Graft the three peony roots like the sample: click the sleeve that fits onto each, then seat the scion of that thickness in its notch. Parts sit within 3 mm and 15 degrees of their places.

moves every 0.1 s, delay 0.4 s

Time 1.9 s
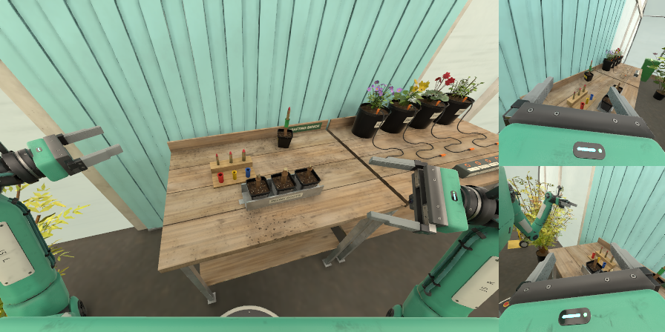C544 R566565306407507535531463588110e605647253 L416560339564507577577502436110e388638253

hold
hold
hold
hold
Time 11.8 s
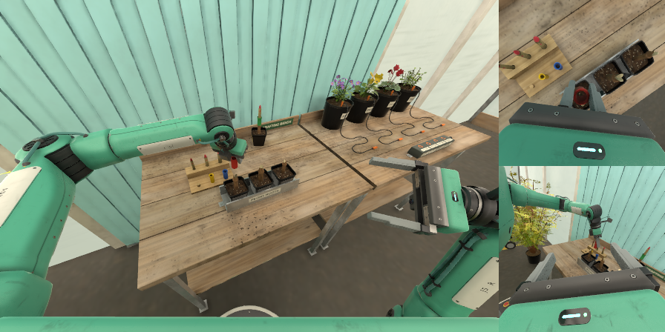C544 R566566305407507535531463588110e605647251 L494606371515591538593501463027e396563321

L513500496
L505500498
hold
hold
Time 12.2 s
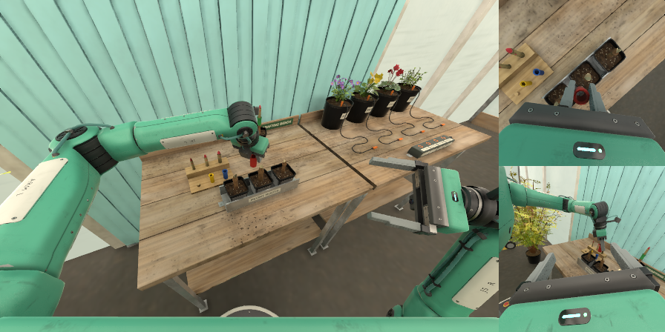C544 R566566305407507535531463588110e605647251 L511602367519591536588501452027e409561327

hold
hold
L498499499
hold
hold
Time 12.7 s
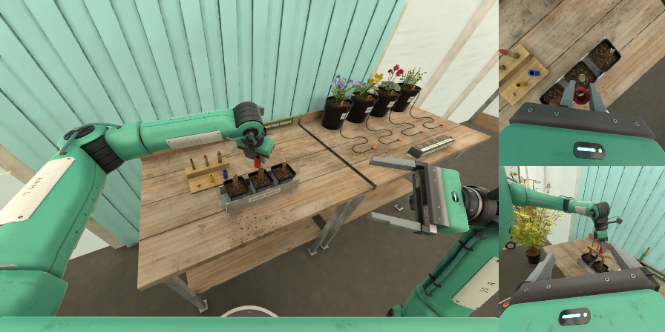C544 R566566305407507535531463588110e605647251 L514602367519591536588500452027e413561328

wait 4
L504503507
L509507515
L510509515
L507508511
L503508506
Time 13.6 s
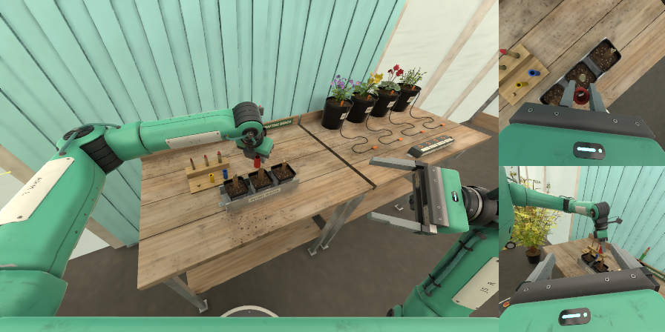C544 R566566305407507535531463588110e605647251 L513602367519591536588500452027e412561328

L500508501
L499508499
L499509499
L499511499
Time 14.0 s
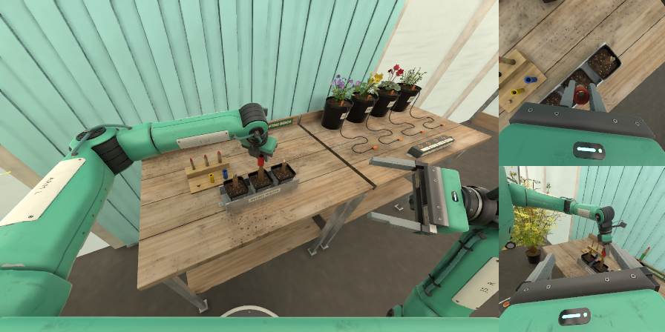C544 R566566305407507535531463588110e605647251 L517606373519592536588500452027e417563329

L499513499
L499514499
L499514499
L499513499
